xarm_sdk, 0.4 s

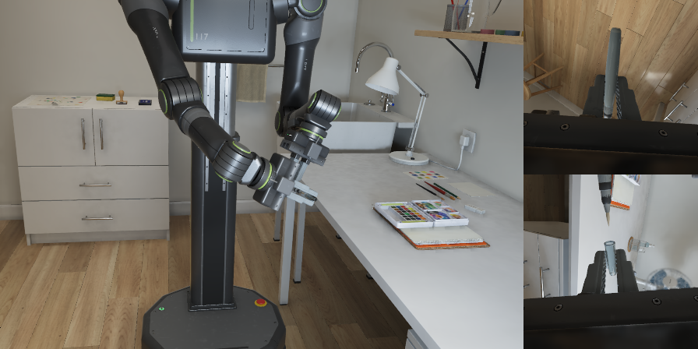R 534 150 188, -19 87 -46, -19 42 89, 12. L 418 132 180, 20 -42 -89, -21 87 -46, 13. Camera 1510 -163 562, -93 19 -31, 19 98 5
right.set_servo_cartesian([534.1, 149.6, 187.7, 117.3, 4.8, -165.0])
right.set_gripper_position(89)
left.set_servo_cartesian([418.2, 131.6, 179.9, -152.8, 4.8, -164.1])
left.set_gripper_position(99)

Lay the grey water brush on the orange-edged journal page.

right.set_servo_cartesian([534.1, 150.3, 187.5, 117.4, 4.8, -165.0])
right.set_gripper_position(0)
left.set_servo_cartesian([414.3, 206.2, 165.3, -156.8, 1.7, -152.2])
left.set_gripper_position(24)
